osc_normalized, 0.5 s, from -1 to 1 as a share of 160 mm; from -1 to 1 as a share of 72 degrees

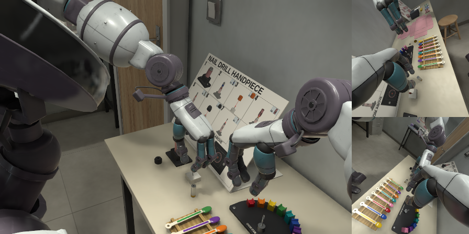R 543 -64 196, 1 0 -100, 0 100 -1, 17, tips 21 39 153, 34 77 155, 9 77 154. L 550 140 111, -3 1 -100, -32 95 2, 19, tips 22 -38 153, 34 -78 154, 9 -78 154. Camera 155 -376 628, 48 72 -51, 84 -55 1

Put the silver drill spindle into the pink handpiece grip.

[0.000, 0.001, 0.000, 0.000, 0.000, 0.000, 0.71, 0.000, 0.000, 0.000, 0.000, 0.000, 0.000, 0.000, 0.000, 0.000, -0.029, -0.083, -0.111, 0.005, -0.007, 0.219, 0.67, 0.000, 0.000, 0.000, 0.000, 0.000, 0.000, 0.000, 0.000, 0.000]
